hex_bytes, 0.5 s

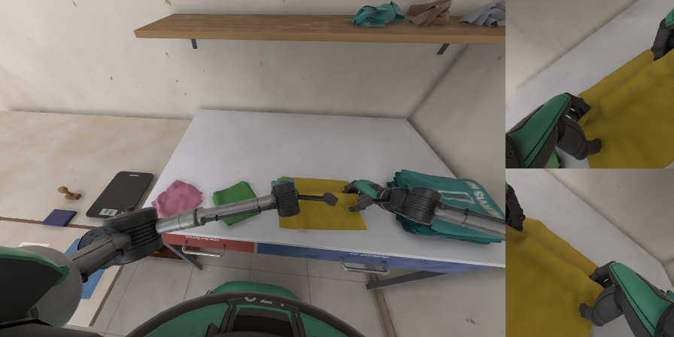R 328 517 287, -8 100 4, 1 -4 100, 32, tips 14 24 124, 21 70 125, 4 70 125, -12 70 122, -27 72 109. L 118 517 293, 10 99 1, -11 2 -99, 45, tips 15 -17 124, 21 -77 125, 4 -77 125, -12 -77 121, -28 -78 110. Base. Head 6 46. Camera 1353, 0 76 65, 100 1 0

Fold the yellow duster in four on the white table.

8098138047E48187FEFFF8149217B47F47617DD80178D7E88007C68007FF7C78017F87D980B82C80A7FDF4A8156767947F38D77D78028717EB8008268007FF82D800800800800800800
